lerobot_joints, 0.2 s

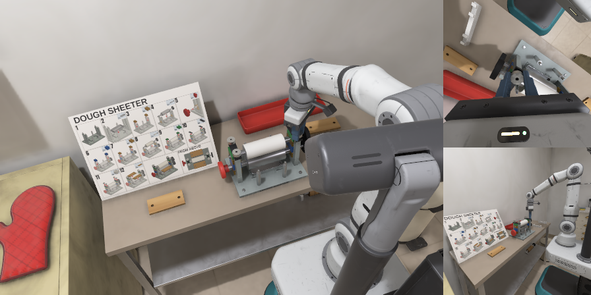R joints -3 -5 123 0 61 145, 409 17 924, 0 0 -100, -61 79 0, 23. Torso joints 319. Base. Camera -227 367 1697, 65 -11 -75, -28 -95 -10
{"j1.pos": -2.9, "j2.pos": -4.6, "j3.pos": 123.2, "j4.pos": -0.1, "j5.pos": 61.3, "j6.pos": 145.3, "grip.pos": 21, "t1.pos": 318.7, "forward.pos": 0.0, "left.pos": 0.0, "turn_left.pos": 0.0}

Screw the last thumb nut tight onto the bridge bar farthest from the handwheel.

{"j1.pos": -3.3, "j2.pos": -4.5, "j3.pos": 123.0, "j4.pos": -0.2, "j5.pos": 61.4, "j6.pos": 155.9, "grip.pos": 0, "t1.pos": 318.9, "forward.pos": 0.0, "left.pos": 0.0, "turn_left.pos": 0.0}
